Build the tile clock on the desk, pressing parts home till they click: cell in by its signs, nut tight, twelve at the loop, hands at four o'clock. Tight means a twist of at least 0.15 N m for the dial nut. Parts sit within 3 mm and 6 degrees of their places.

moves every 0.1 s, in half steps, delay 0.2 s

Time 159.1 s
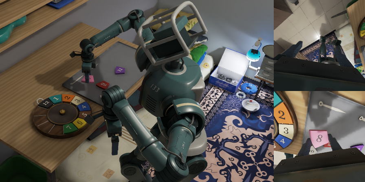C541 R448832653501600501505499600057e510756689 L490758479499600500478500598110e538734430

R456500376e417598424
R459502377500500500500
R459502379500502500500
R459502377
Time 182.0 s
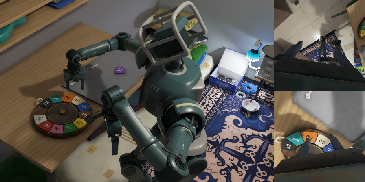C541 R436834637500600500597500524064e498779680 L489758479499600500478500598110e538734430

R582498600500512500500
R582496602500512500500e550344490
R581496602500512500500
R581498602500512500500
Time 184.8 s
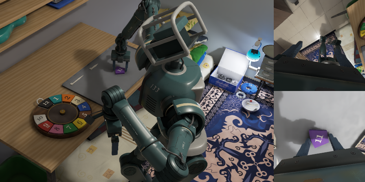C541 R492850702500600500600500497058e528730687 L489758479499600500478500598110e538734430

R499500498500500500490
R500500500500500500490
hold
hold
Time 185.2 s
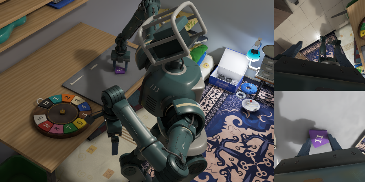C541 R492850702500600500600500497057e528730687 L490758479499600500478500598110e538734430

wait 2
R499480498
R496458495
R484446485
R467448468
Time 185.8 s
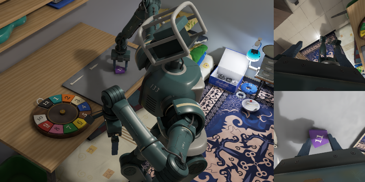C541 R492848702500600500600500497057e528729687 L489758480499600500478500598110e538734430

R441466443499502498500
R420486423e465510502
R411500409e461530510
R408502408
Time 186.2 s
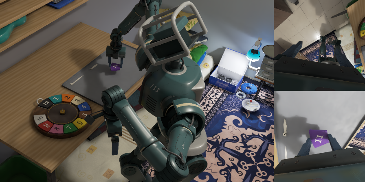C541 R483838693501600500600499496057e528723684 L490758479499600500478500598110e538734430

R411502409498502501500
R411502409
R409502410
R408502408
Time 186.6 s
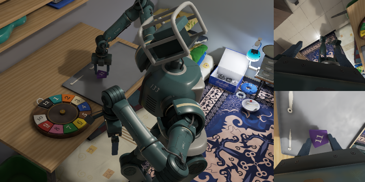C541 R464838674501600500600499496057e519732687 L490758479499600500478500598110e538734430

R409500410
R410500412501502502500
R409502410e429650452
R410502407e416618433
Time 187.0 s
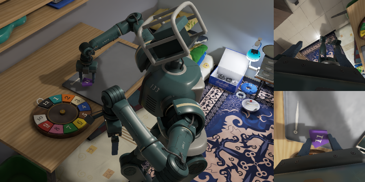C541 R447838658501600499600499495057e510757689 L489758479499600500478500598110e538734430

R410500407500500500500
R412500407
R410500407
R411502409
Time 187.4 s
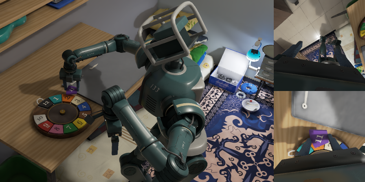C541 R426838637501600499600499494057e494783676 L490758479499600500478500598110e538734430

R412502411501502502500
R414500412
R415500414
R423502424
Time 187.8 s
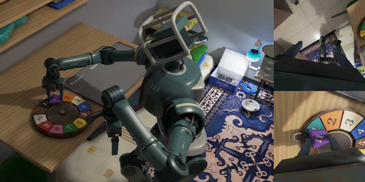C541 R407838617502600499600498493057e475790655 L489758479499600500478500598110e538734430

R444510446
R467516468
R485516488
R495512498
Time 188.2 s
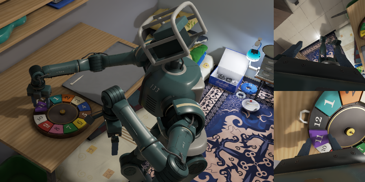C541 R394839603502600500600498493057e463786633 L489758479499600500478500598110e538734430

hold
hold
hold
R500512500
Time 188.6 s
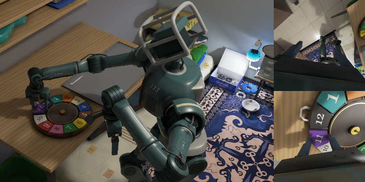C541 R392841602501600499600499493057e462786630 L490758479499600500478500598110e538734430

R501522497
R501526497
R500522500
R503520501
R503526501
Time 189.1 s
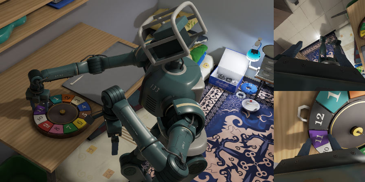C541 R392845602501600499600499493057e462787629 L489758479499600500478500598110e538734430

R503526501499502498500
hold
R503524501499500498500
hold
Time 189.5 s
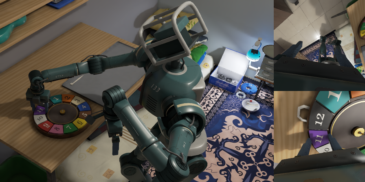C541 R392845602500600499600500492057e462787629 L490758479499600500478500598110e538734430

hold
R502512499
R500502500499500498510
R500500500499500498507
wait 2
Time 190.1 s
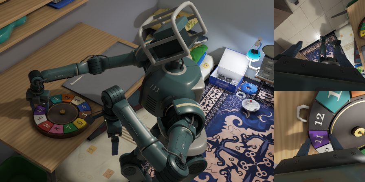C541 R392845602501600498600499493066e462787629 L489758479499600500478500598110e538734430

hold
hold
R503482501
R506466511500496500496
R522472543500488500500
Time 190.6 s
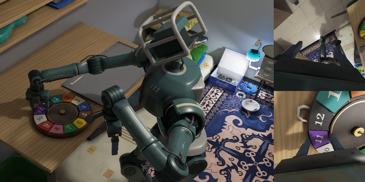C541 R392845602501600498600499493064e462787629 L489758479499600500478500598110e538734430

R541490576500478500496
R554500599500470500500
R559500606500466500495
R559500608500466500500
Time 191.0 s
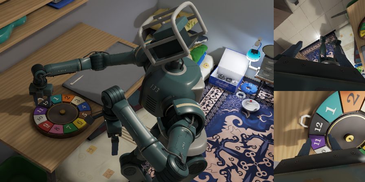C541 R396840608501600499600499498056e466788640 L490758479499600500478500598110e538734430

R559500608501466497495
R557500609501466497500
R558500611500466500495
R560500610500466500500
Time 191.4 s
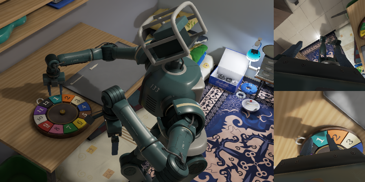C541 R409840633501600499597499526046e479787661 L490758479499600500478500598110e538734430

R560500610500466500496
R560500610500468500500
R559500613500468500495
R558500611502466499500
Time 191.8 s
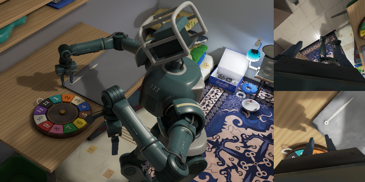C541 R420840653501600499589500546037e493779677 L490758479499600500478500598110e538734430

R560500610502466499495
R560500610500466500500
R560498610500466500497
R555500603500468500500
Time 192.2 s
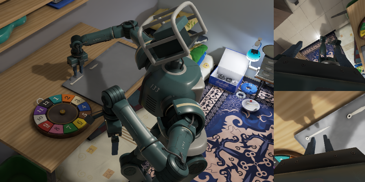C541 R434840679500600500573500568027e506765687 L490758479499600500478500598110e538734430

R548506589502472499500
R529522555502482499500
R513534523
R503530503
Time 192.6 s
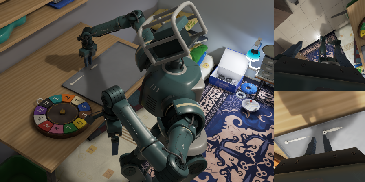C541 R444840698500600500558500581024e512753689 L490758479499600500478500598110e538734430

R502516499
R500504500
hold
hold
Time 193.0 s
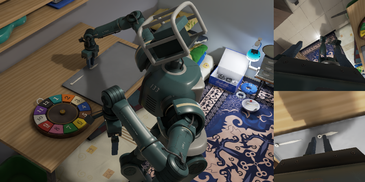C541 R447846703500600500553500585024e512755689 L489758479499600500478500598110e538734430

hold
R502510499499498498500
R501520497
R501524497
R502522499
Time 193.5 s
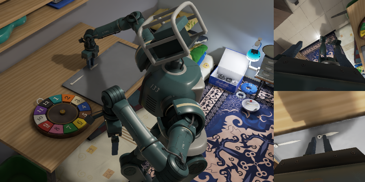C541 R447847703501600500553500585024e511755689 L490758479499600500478500598110e538734430

R503516501
R500510500
hold
hold
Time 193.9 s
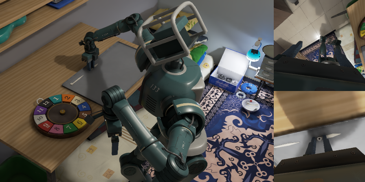C541 R447851703501600500553500585024e511758689 L490758479499600500478500598110e538734430

hold
R500502500
R500504500
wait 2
R500500500
R500498500
hold
R500498500498500501476
hold
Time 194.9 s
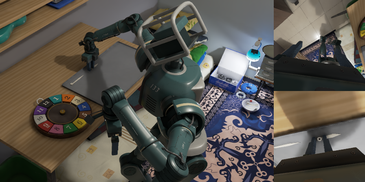C541 R447851703501600500553499585024e510759689 L489758479499600500478500598110e538734430

R500500500500500500500
R502500499
hold
hold
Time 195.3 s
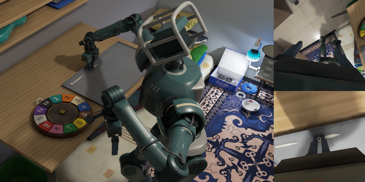C541 R447851703501600500553500585014e510759689 L490758479499600500478500598110e538734430

hold
R500478500
R499456498
R496434489500502500500
R492428473500504500500
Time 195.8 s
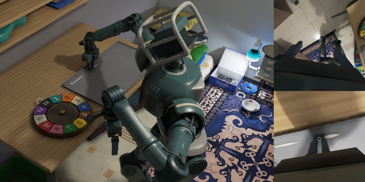C541 R448851703501600500553500585014e511757689 L489758479499600500478500598110e538734430

R487438447500508500500
R480454424498512501500
R477476402498516501500
R473492386500518500500
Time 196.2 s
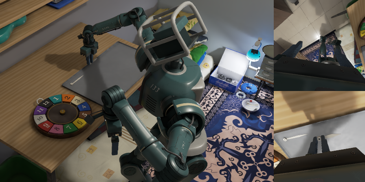C541 R446837699500600500554500584014e513749689 L490758479499600500478500598110e538734430

R471500376499518498500
R471500374497518499500
R471502374498520501500
R469502375500520500500
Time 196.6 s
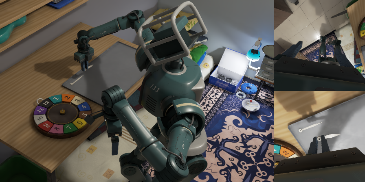C541 R442833678501600500564499577014e511755689 L490758479499600500478500598110e538734430

R469502375500520500500
R471500376500520500500
R471500376498518501500
R471500374498518501500
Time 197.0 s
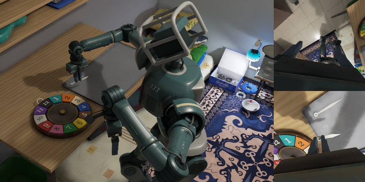C541 R434833649501600500575499566014e501774683 L489758479499600500478500598110e538734430

R471502376500518500500
R471502376500520500500
R474500384500518500500
R476500396498516501500
